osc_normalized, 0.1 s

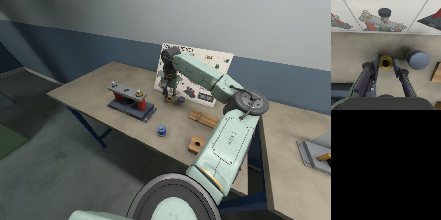R 762 79 36, 0 0 -100, -29 -96 0, 36. Base. Head 10 46. Camera 235 14 471, 69 12 -72, 17 -99 0

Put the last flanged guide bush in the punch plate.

[0.000, -0.001, 0.038, 0.000, 0.000, 0.000, 0.55, 0.000, 0.000, 0.000, 0.000, 0.000]
